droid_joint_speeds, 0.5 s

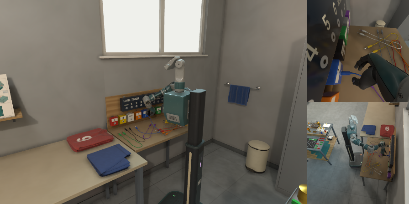R joints 98 45 -121 92 -112 85 7, 591 -309 903, 51 -5 -86, -51 -82 -26, 28, tips 15 25 124, 24 68 125, 6 69 125, -10 40 66, -21 39 60. Torso joints 706. Base. Camera -601 1145 1556, 59 -76 -26, -79 -61 0

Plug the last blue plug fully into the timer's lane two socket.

[0.03, -0.20, 0.09, 0.19, 0.28, 0.35, 0.10, 0.71, 0.000, 0.000, 0.000, 0.000, 0.000, 0.000, 0.000, 0.000, 0.000, 0.000, 0.000, 0.000, 0.000, 0.000, 0.000, 0.000, 0.000, 0.000, 0.000]
